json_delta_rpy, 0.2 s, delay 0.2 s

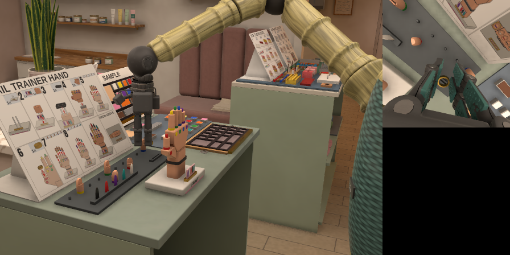R 765 -212 70, 0 1 -100, 31 -95 -1, 23. Camera 367 899 481, 21 -93 -30, -97 -23 2

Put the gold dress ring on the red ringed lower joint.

{"arm": {"position": {"x": -19.5, "y": 34.2, "z": 42.9}, "rotation": {"roll": 0.2, "pitch": -0.2, "yaw": 9.9}, "grip": 0.00}}
